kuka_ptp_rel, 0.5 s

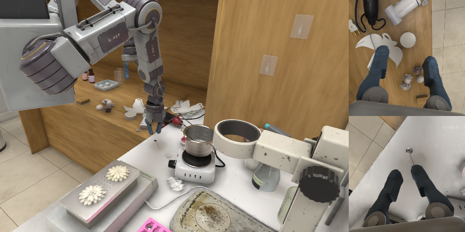R joints 121 -11 26 106 17 -15 -68, 342 -74 61, 0 0 -100, 100 -7 0, 14. L joints 151 25 20 125 22 -28 -87, 341 179 208, 3 -21 -98, -99 -13 0, 50. Torso joints 454. Base. Camera 66 -769 530, 41 78 -47, 90 -44 5

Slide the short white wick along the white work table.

R: PTP_REL {A1 -5.88, A2 -1.24, A3 -3.11, A4 -3.97, A5 -0.61, A6 2.61, A7 -2.37}
